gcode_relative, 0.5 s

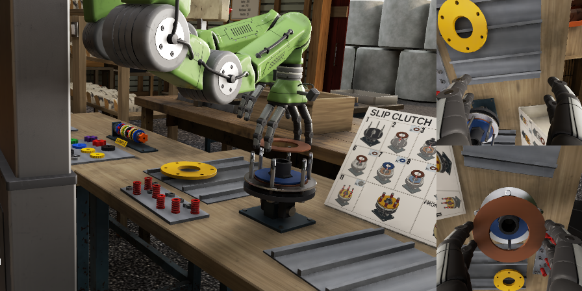R 446 -50 1015, 0 0 -100, -99 -14 0, 121, tips 19 -68 148, 18 68 148, -18 68 148, -18 -68 147. L 572 207 1035, 0 1 -100, 100 0 0, 126, tips 18 74 146, 18 -73 147, -18 -74 147, -18 73 147. Base. Camera -261 -940 1250, 50 84 -22, 87 -50 6

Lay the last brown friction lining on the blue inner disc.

T1 G91 G1 X0.1 Y0.5 Z-14.3 A0.0 B0.0 C0.0 S105.6
T2 G91 G1 X0.0 Y0.0 Z0.0 A0.0 B0.0 C0.0 S125.8
